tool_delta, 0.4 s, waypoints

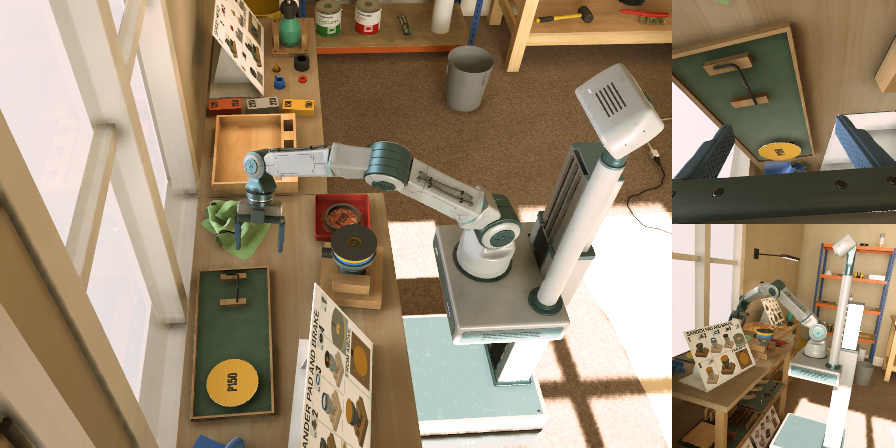R -168 1382 1080, -3 86 -51, 100 1 -5, 100. Base. Camera 1530, 2 77 64, 100 -2 0

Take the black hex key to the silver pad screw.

R525439560492503488500
